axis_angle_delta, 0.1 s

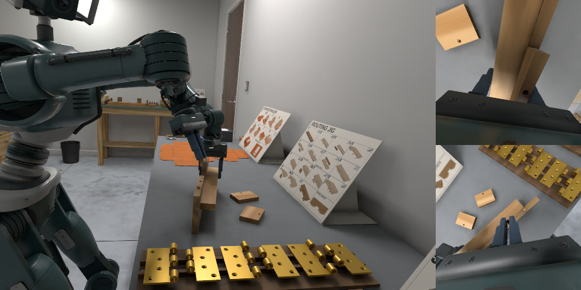R 450 -68 189, 38 -34 -86, -65 -76 1, 6. L 513 135 63, 2 0 -100, -98 18 -1, 58. Base. Camera 360 -864 401, 17 96 -22, 99 -16 7

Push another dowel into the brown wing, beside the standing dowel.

right position: 0.0 0.8 -2.5; rotation: 0.76 -0.47 0.45 0.3; gripper: 0.0
left rotation: -0.10 -0.79 -0.60 0.1; gripper: 1.8
base: 0.0 0.0 0.0
